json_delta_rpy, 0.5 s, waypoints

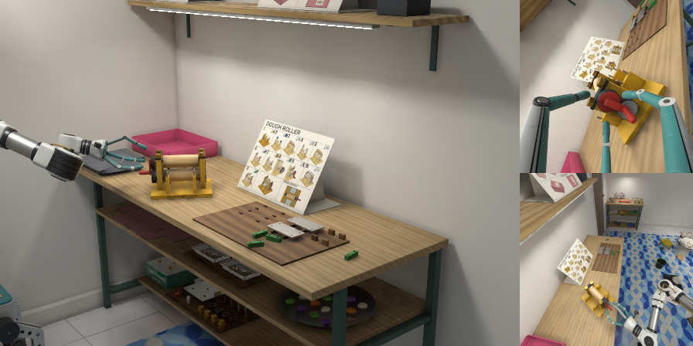R 638 -338 945, 80 -55 -23, -17 15 -97, 72, tips 0 -43 200, 36 21 199, -37 21 200. Base. Camera -560 -2626 1663, 59 75 -29, 79 -62 -1

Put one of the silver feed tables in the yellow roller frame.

{"arm": {"position": {"x": -21.9, "y": 16.3, "z": 32.9}, "rotation": {"roll": 30.8, "pitch": 37.5, "yaw": 10.9}, "thumb": {"thumb_x": 0.0, "thumb_y": 0.4, "thumb_z": -0.5}, "index": {"index_x": 0.3, "index_y": 0.1, "index_z": 0.0}, "middle": {"middle_x": 0.1, "middle_y": -0.1, "middle_z": 0.1}}, "base": {"forward": 0.0, "left": 0.1, "turn_left": 0.0}}
